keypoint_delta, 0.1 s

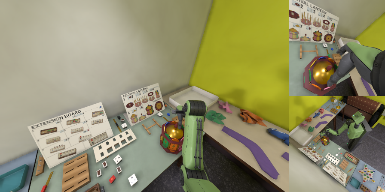R 213 472 411, 0 100 0, 13 0 99, 96, tips 15 -12 123, 24 105 125, 6 107 126, -10 40 66. Base. Camera 1518, 0 58 82, 100 0 0

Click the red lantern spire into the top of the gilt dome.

R499497500501500505500500496t500500501i500500500m500500500r500500499 B500500500
